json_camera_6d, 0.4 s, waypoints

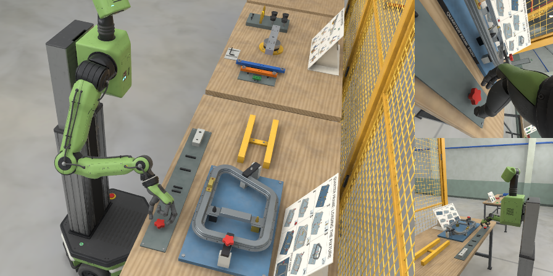R -181 311 1760, -21 97 15, 96 23 -16, 56, tips 15 11 124, 24 82 125, 6 83 125, -10 40 66. Base. Camera 1403, 8 -77 -63
{"arm": {"position": [-0.181, 0.311, 1.760], "rotation": [0.188, -0.111, 0.976, 0.960, 0.229, -0.159], "gripper": 0.056, "thumb": [0.015, 0.011, 0.124], "index": [0.024, 0.082, 0.125], "middle": [0.006, 0.083, 0.125], "ring": [-0.010, 0.040, 0.066]}, "base": [0.000, 0.000, 0.000]}

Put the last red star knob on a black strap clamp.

{"arm": {"position": [-0.183, 0.327, 1.774], "rotation": [0.185, -0.132, 0.974, 0.963, 0.224, -0.153], "gripper": 0.056, "thumb": [0.015, 0.011, 0.124], "index": [0.023, 0.082, 0.125], "middle": [0.006, 0.082, 0.125], "ring": [-0.010, 0.040, 0.066]}, "base": [0.000, 0.000, 0.001]}
